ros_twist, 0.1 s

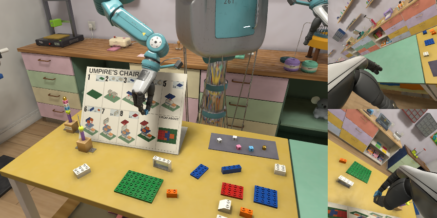R 336 -477 182, 0 0 -100, 57 -82 0, 3, tips 16 33 124, 16 58 126, 7 44 64. L 400 170 349, 0 0 -100, -100 0 0, 96, tips 15 12 123, 21 -106 124, 4 -106 125. Base. Camera 1034 -637 580, -83 27 -49, 32 95 -2

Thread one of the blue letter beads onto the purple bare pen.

right_twist: {linear: {x: -0.097, y: -0.220, z: 0.001}, angular: {x: -0.01, y: 0.05, z: 0.29}}
right_gripper: {position: 0.000}
right_thumb: {thumb_x: 0.000, thumb_y: 0.000, thumb_z: 0.000}
right_index: {index_x: 0.000, index_y: 0.000, index_z: 0.000}
right_middle: {middle_x: 0.000, middle_y: 0.000, middle_z: 0.000}
left_twist: {linear: {x: 0.000, y: 0.000, z: 0.000}, angular: {x: 0.00, y: 0.00, z: 0.00}}
left_gripper: {position: 0.096}
left_thumb: {thumb_x: 0.000, thumb_y: 0.000, thumb_z: 0.000}
left_index: {index_x: 0.000, index_y: 0.000, index_z: 0.000}
left_middle: {middle_x: 0.000, middle_y: 0.000, middle_z: 0.000}
cmd_vel: {linear: {x: 0.000, y: 0.000}, angular: {z: 0.00}}
